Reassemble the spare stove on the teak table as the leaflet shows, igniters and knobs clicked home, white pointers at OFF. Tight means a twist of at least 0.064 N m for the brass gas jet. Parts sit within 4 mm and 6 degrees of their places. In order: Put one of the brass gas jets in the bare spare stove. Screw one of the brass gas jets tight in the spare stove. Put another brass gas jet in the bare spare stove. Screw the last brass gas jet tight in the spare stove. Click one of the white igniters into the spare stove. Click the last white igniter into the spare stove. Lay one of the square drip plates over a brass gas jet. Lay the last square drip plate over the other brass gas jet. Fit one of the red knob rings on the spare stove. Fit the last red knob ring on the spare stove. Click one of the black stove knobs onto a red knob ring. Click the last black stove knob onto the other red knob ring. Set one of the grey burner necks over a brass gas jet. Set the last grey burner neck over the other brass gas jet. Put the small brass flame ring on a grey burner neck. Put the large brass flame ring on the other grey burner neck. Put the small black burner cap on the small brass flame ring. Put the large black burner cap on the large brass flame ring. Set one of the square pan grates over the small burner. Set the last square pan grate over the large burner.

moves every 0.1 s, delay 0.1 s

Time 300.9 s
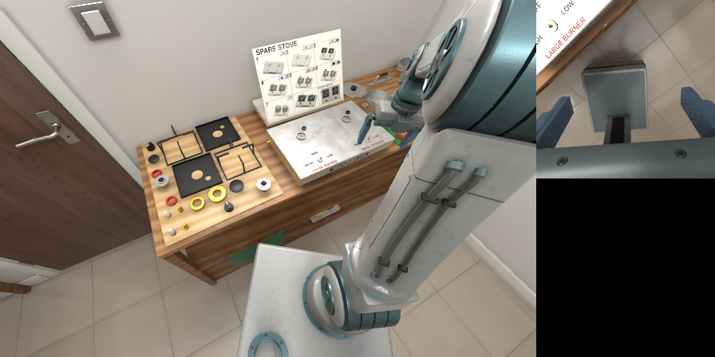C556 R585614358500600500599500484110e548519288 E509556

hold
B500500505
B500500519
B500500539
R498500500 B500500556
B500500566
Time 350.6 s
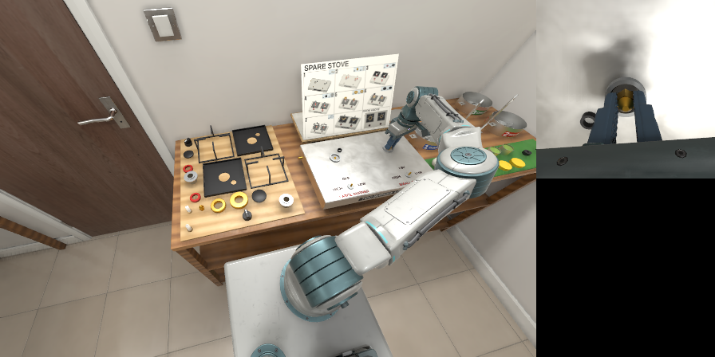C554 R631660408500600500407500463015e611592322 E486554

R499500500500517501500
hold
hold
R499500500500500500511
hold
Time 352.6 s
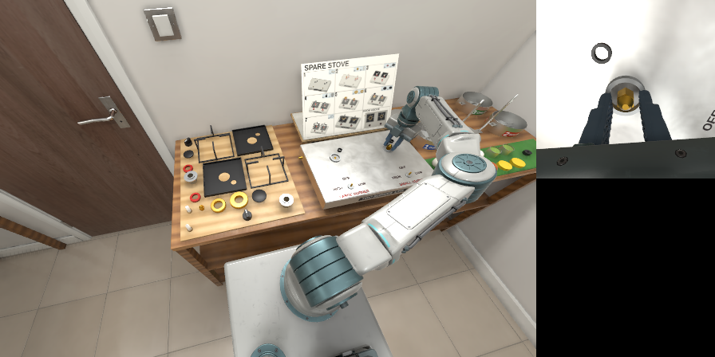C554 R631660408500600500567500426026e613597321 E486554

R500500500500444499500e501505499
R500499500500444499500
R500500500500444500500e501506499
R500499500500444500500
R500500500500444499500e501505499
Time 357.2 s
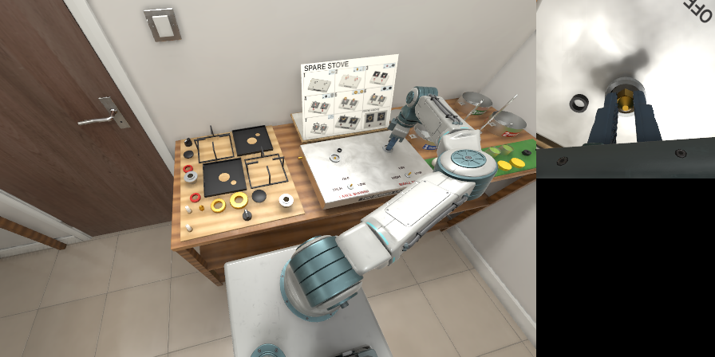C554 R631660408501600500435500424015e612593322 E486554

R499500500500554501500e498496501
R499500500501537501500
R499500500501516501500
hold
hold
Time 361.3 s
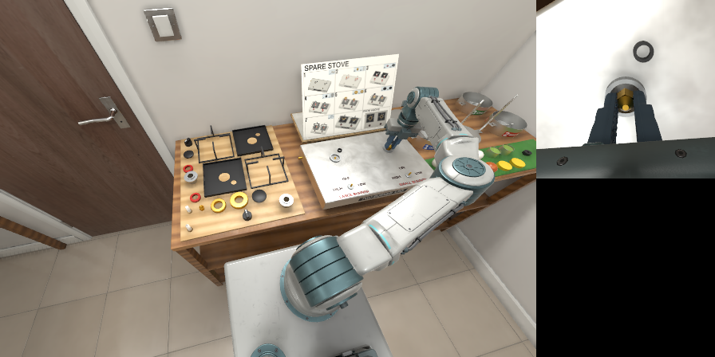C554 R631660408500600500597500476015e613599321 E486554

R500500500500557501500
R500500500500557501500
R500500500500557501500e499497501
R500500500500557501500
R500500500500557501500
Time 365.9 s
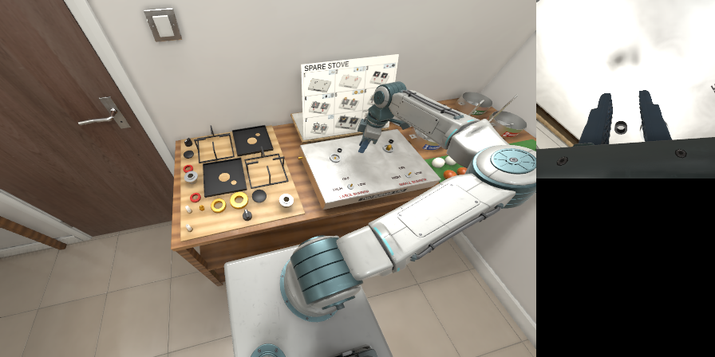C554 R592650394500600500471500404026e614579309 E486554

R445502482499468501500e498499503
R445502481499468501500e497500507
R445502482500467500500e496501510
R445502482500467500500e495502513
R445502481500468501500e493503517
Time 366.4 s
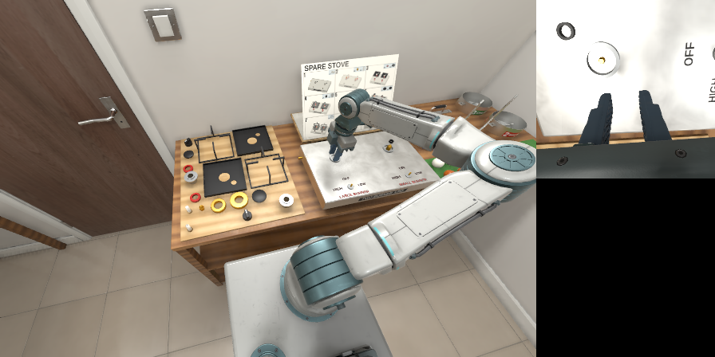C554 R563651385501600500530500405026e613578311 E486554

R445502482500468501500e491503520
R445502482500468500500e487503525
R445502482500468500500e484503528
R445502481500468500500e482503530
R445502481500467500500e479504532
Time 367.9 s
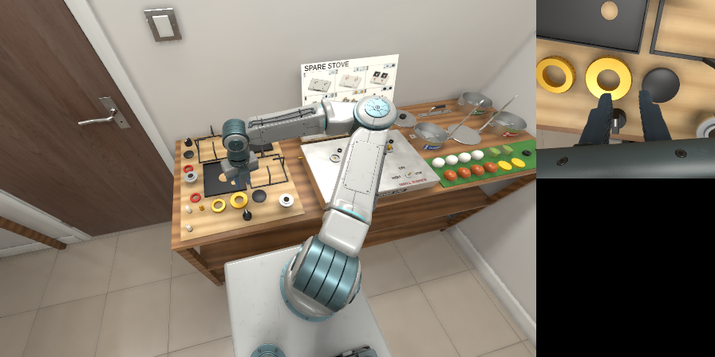C554 R477656356500600500587500549026e568586359 E486554

R445505481500468501500e442508517
R446504481500468501500e442509513
R447505482500468500500e442511510
R451510484501470500500e446512506
R459515486501475501500e455514503
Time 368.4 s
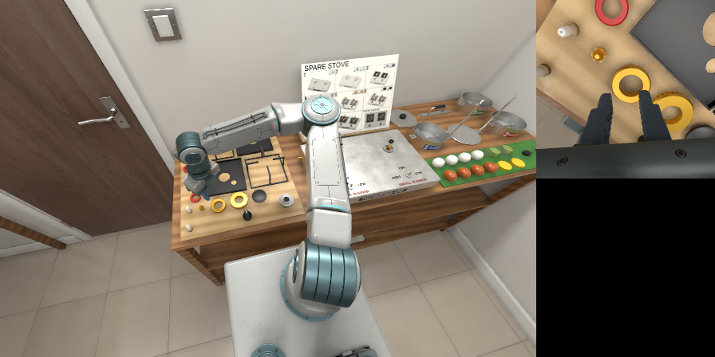C554 R449659347500600500545500589026e538591368 E486554

R475518491500485501500e473515502
R491519497e490513502
R499513500
hold
hold
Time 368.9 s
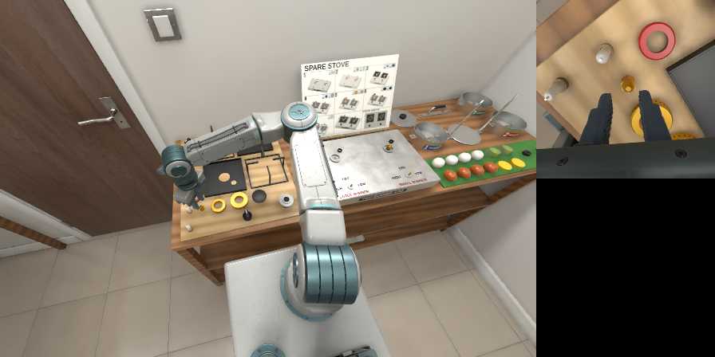C554 R440667343500600500528500596026e525597369 E486554

hold
hold
R500500500
R500506501
R500517503
R500523504
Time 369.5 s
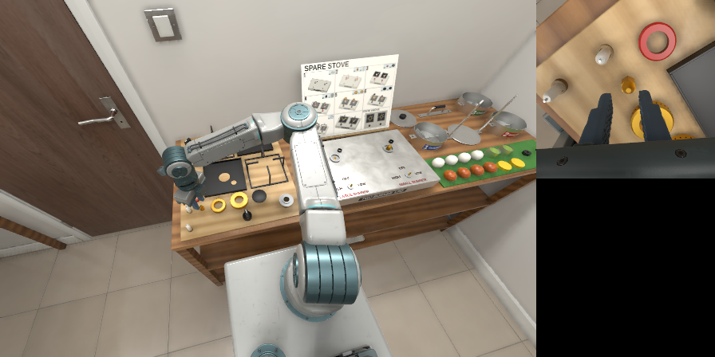C554 R440669344500600500529500596026e525597369 E486554

R500522502e500514502
R500514500
R501506500
hold
R500500500
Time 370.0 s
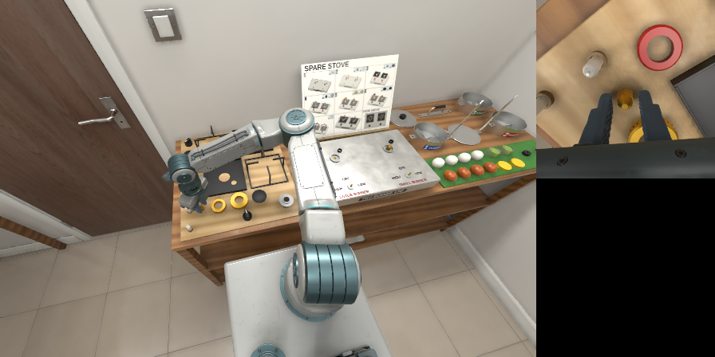C554 R440676345500600500529500596026e524602370 E486554

hold
R500500500500500500474
hold
hold
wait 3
R504483501501499500500
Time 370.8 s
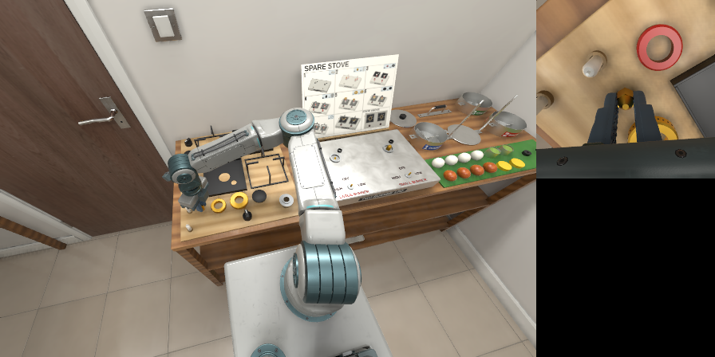C554 R440676345500600500529500596015e524602370 E486554

R511468504501497500500e513481498
R527467510500492500500e533484499
R541478516500486500500e547490498
R550484520500483500500e555492495
R552486519500483500500e557494491
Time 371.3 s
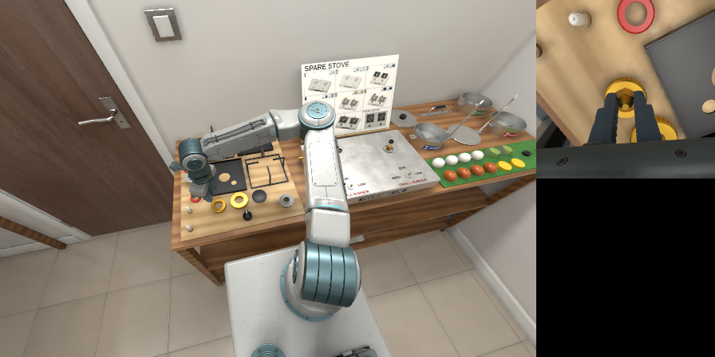C554 R453664349499600501514500599015e536596369 E486554

R552486519500483499500e557495488
R552487520501483499500e555497485
R551487520501483499500e554498482
R551487520500483500500e552498478
R552487520500483500500e551500475
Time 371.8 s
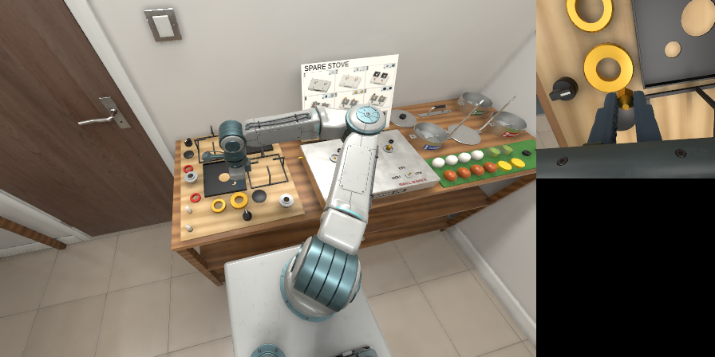C554 R480657360500600500483500599015e566594362 E486554

R552488520500483499500e548503474
R552489520501483499500e544504472
R552491521501483499500e542503470
R553492521501482500500e537507470
R553494520500482500500e534508470
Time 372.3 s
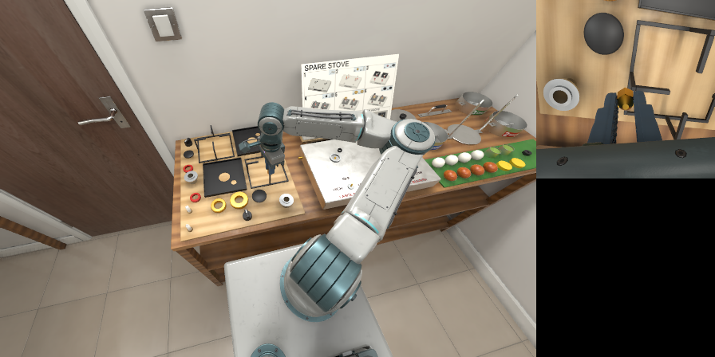C554 R507651370500600500454500589015e591595347 E486554

R552495520500483499500e532508470
R552496520501483499500e526507472
R553496521501483499500e523506473
R553496521501483499500e521507474
R553496520500483500500e518507476
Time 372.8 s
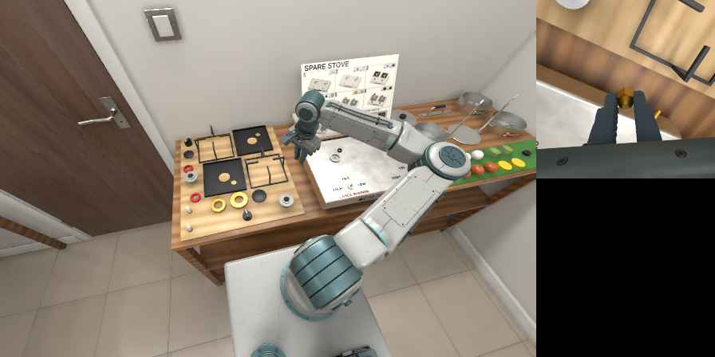C554 R535649381500600500429500570015e607599332 E486554

R553496520500482500500e515505478
R553496520501482499500e511501482
R552497520501483499500e509490482
R548501519501484499500e507490485
R541507516501486499500e505498490
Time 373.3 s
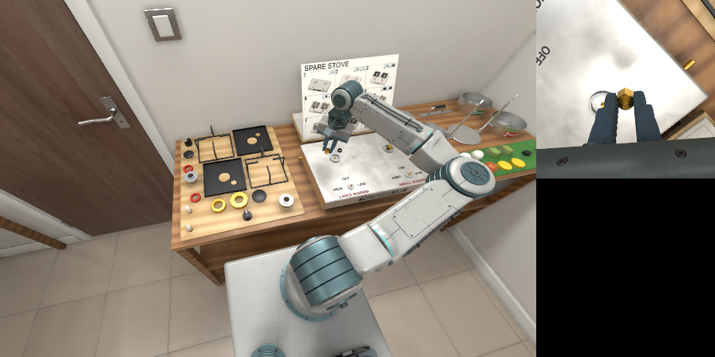C554 R562647391499600500411500545015e614600320 E486554

R525515510500491499500e504509495
R510518504
R501513501
R499505500
hold
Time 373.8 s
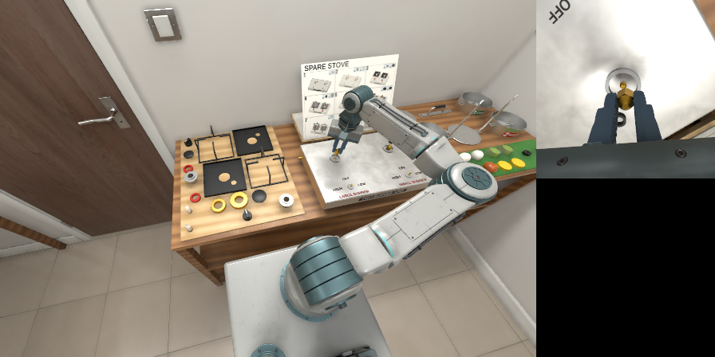C554 R571653395500600500407500536015e615602318 E486554

hold
hold
R501505499
R502511498
R502513498
R500512499
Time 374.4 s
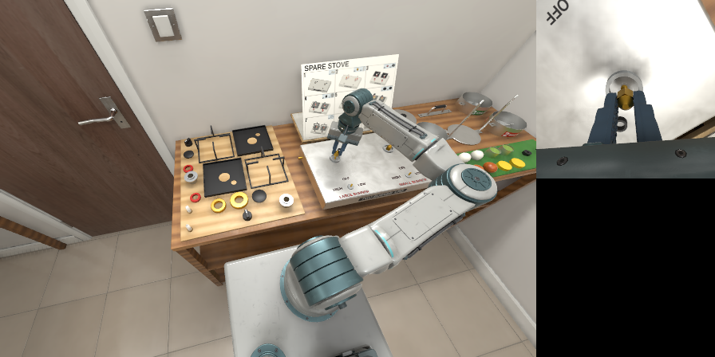C554 R572656394500600500407500536015e616603317 E486554

R499510500
R500509500e501508499
hold
R499503499
hold
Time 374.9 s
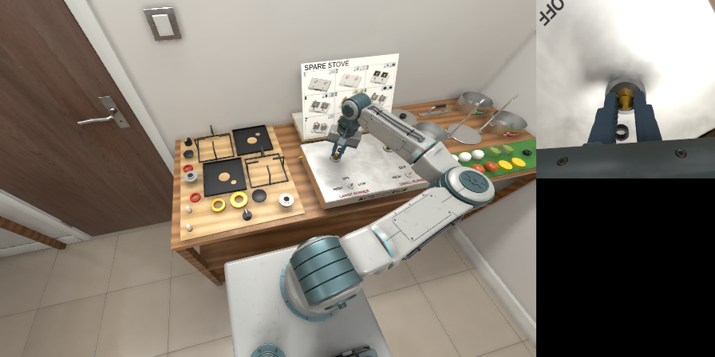C554 R572659394500600500407500536015e616605317 E486554

hold
R499503499500523501500e500501500
R499503499500547501500e500499500
R499503499499558501500e500498500
R499502499499558501500
R499502499499558501500e501497498
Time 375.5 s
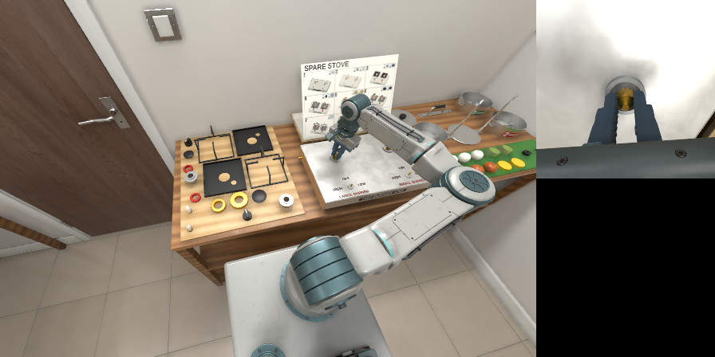C554 R572660394500600501446500584015e616605317 E486554

R499502499499559502500
R499502499499559502500e501499498
R499502499499559501500e500497499
R499501499499559501500e499497501
R499501499499558501500
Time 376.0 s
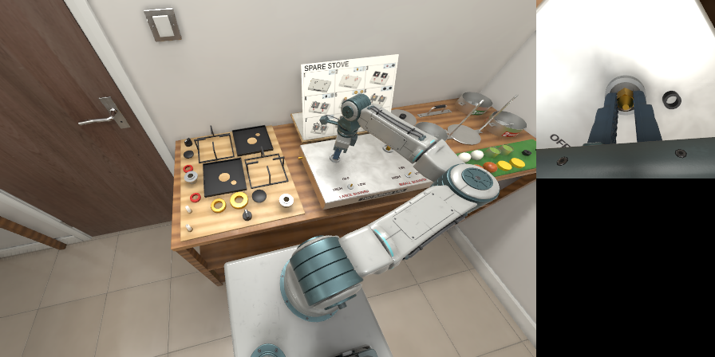C554 R572660394500600501546499589015e616602317 E486554

R499501499499558501500e500495499
R499501499499558501500e500496499
R499501499499559502500e500496499
R499500499499559502500e499494500
R499500499499558501500e499494500
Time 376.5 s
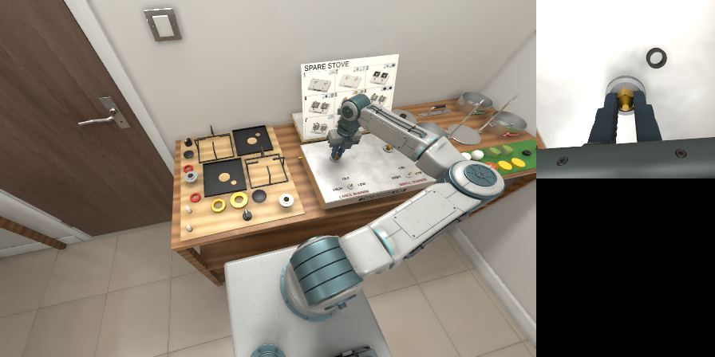C554 R572660394500600501600500505015e616599317 E486554

R499500499499558501500
R499500499500558501500e500493498
R499500499500558501500
R499499499500558502500e499495500
R499499499500558502500
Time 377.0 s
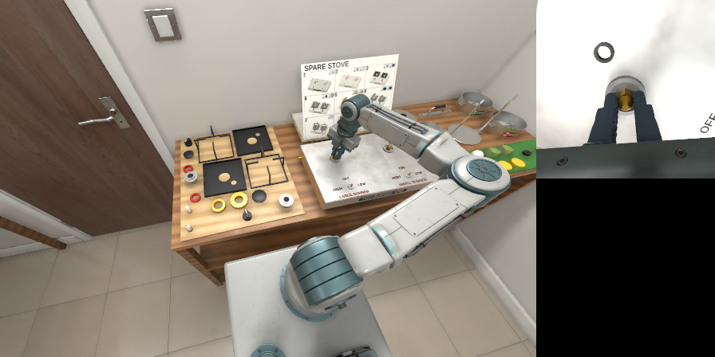C554 R572660394501600501554500416015e615595317 E486554

R499499499500558502500e498492500
R499499499499558501500e498491500
R499499499499558501500e498491500
R499499499500555501500
R499498499500541501500e498493500
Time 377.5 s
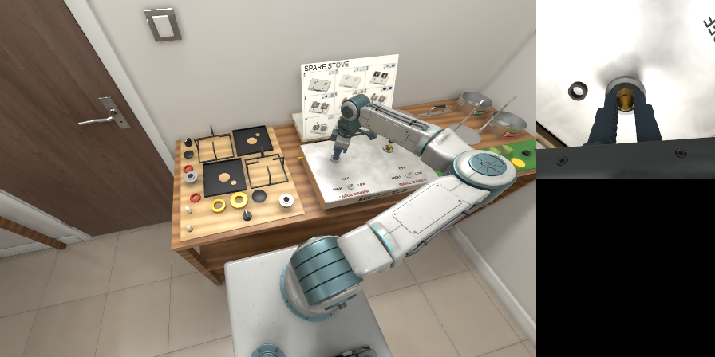C554 R572660394500600500455501411015e614591316 E486554

R499498499500525501500
R497499499499516501500e494482501
R497499499499514501500e478446504
R497500499499514501500e462425507
R498500498499514500500e454430510
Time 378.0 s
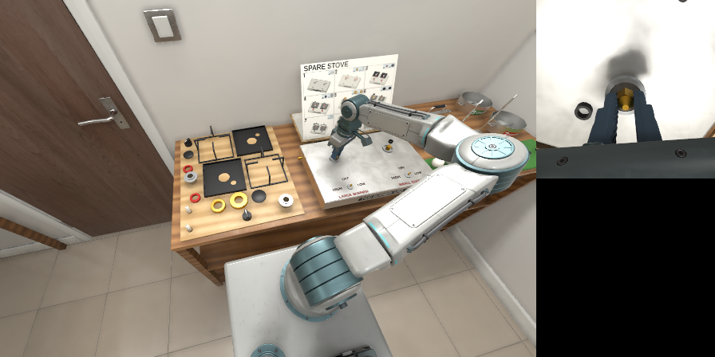C554 R572660394499600501422500437015e610579317 E486554

R498500498499514500500e455446511
R499500498499515500500e454456512
R498500498498521500500e443456517
R498500498498528500500e432459521
R499500498499532499500e429467522
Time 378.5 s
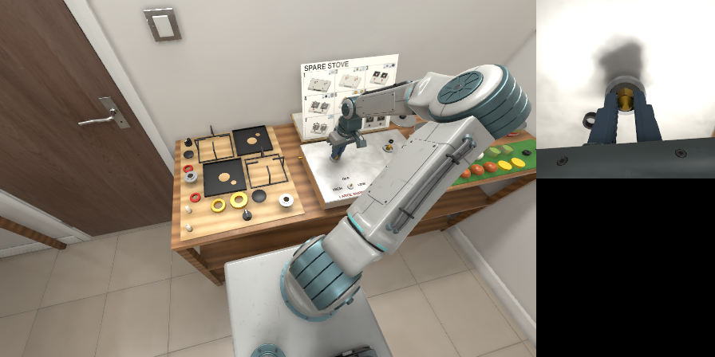C554 R572660394499600500406499466015e586551323 E486554

R499500498499534499500e432478521
R499500497499535499500e434487522
R499500497498536500500e435495522
R500500498499531500500e444500519
R500499498499517499500
